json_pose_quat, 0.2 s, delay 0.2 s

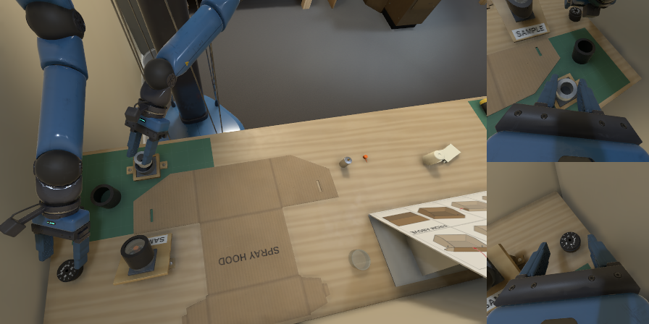R 622 -387 65, 68 -39 -62, -50 -87 0, 74. L 422 -179 76, 55 -55 -63, -71 -71 0, 38. Base. Camera 732 -11 649, -34 16 -93, 31 95 5
{"right": {"position": [0.622, -0.387, 0.065], "rotation": [0.113, 0.868, -0.231, 0.424], "gripper": 0.074}, "left": {"position": [0.422, -0.179, 0.076], "rotation": [0.162, 0.835, -0.346, 0.397], "gripper": 0.038}, "base": [0.000, 0.000, 0.000]}

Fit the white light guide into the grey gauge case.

{"left": {"position": [0.429, -0.185, 0.069], "rotation": [0.163, 0.834, -0.346, 0.397], "gripper": 0.000}}
